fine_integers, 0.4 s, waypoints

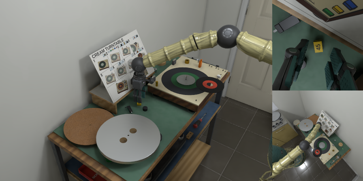R 903 178 73, -1 0 -100, 41 -91 0, 43. Base. Camera -3 988 1042, 60 -52 -60, -66 -75 -1
90261,17759,7303,30673,6661,-130,4323,0,0,0

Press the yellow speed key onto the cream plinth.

90261,17769,7123,30673,6663,-140,4320,-7,0,-6
